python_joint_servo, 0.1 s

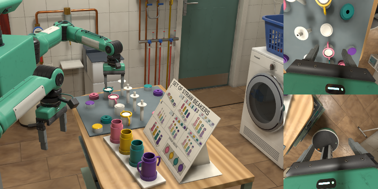R joints 99 68 -81 140 -74 99 -94, 361 -267 270, 0 0 -100, -21 -98 0, 110. L joints 84 87 -89 120 88 -85 136, 432 460 148, -1 -2 -100, -97 -23 1, 74. Torso joints 649. Base. Camera 737 -1224 873, -8 91 -41, 99 10 2
right.servo_j([1.730, 1.181, -1.412, 2.443, -1.299, 1.721, -1.647])
right.gripper.move(0.110)
left.servo_j([1.471, 1.520, -1.558, 2.097, 1.542, -1.491, 2.375])
left.gripper.move(0.074)
torso.move(0.649)
base.move(0.000, 0.000, 0.000)

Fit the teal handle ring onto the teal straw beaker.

right.servo_j([1.730, 1.180, -1.412, 2.442, -1.299, 1.722, -1.647])
left.servo_j([1.444, 1.635, -1.549, 2.064, 1.539, -1.469, 2.320])
